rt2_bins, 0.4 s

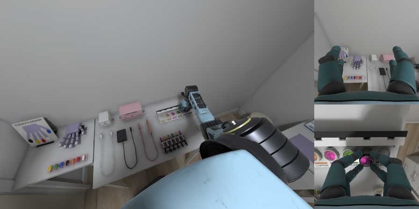R 438 -513 848, 4 -3 -100, -23 -97 2, 14, tips 19 -16 131, 19 15 131, -19 16 131, -19 -16 131. L 438 316 1331, 88 -31 -37, -27 -95 14, 112, tips 19 66 131, 19 -66 131, -19 -66 131, -19 66 131. Base. Head -33 50. Camera 119 -42 1535, 54 -35 -77, -54 -84 0

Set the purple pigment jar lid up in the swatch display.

0 129 128 115 131 132 128 255 128 128 128 128 128 128 128 128 128 128 128 128 127 128 128 128 128 128 0 128 128 128 128 128 128 128 128 128 128 128 128 128 128 128 128 128
